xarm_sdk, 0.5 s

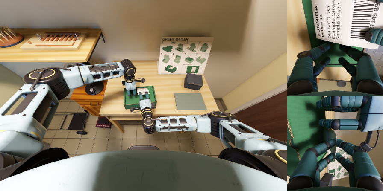R 459 2 1002, 96 13 -24, 24 5 97, 0, tips 19 -5 130, 19 7 131, -19 4 131, -19 -7 130. L 499 80 964, 0 0 -100, -99 -12 0, 19, tips 18 16 131, 19 -19 132, -19 -19 132, -19 16 131. Base. Head 0 58. Camera 124 0 1523, 53 0 -85, 0 -100 0
right.set_servo_cartesian([459.1, 2.0, 1001.6, 104.1, 1.2, 98.2])
right.set_gripper_position(0)
right.move_thumb(18.6, -4.5, 130.3)
right.move_index(18.6, 6.5, 130.8)
right.move_middle(-18.6, 4.0, 131.0)
right.move_ring(-18.6, -7.0, 130.0)
left.set_servo_cartesian([499.0, 80.4, 964.4, -179.9, -0.2, -83.3])
left.set_gripper_position(141)
left.move_thumb(18.5, 16.0, 131.5)
left.move_index(18.6, -18.8, 132.2)
left.move_middle(-18.6, -19.3, 132.3)
left.move_ring(-18.6, 15.7, 130.9)
base.move(0.0, 0.0, 0.0)
head.move(0.1, 57.9)

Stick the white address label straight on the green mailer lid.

right.set_servo_cartesian([467.2, 6.2, 985.3, 105.5, 4.0, 97.8])
right.move_thumb(18.6, 6.6, 125.1)
right.move_index(18.6, -12.5, 120.1)
right.move_middle(-18.6, -15.5, 119.7)
right.move_ring(-18.6, 8.8, 122.1)
left.set_servo_cartesian([522.6, 81.9, 983.7, -179.9, -0.1, -83.6])
left.set_gripper_position(115)
left.move_thumb(18.5, 15.9, 131.5)
left.move_index(18.6, -15.8, 131.3)
left.move_middle(-18.6, -15.8, 131.7)
left.move_ring(-18.6, 16.4, 131.7)
base.move(0.0, -0.1, 0.0)
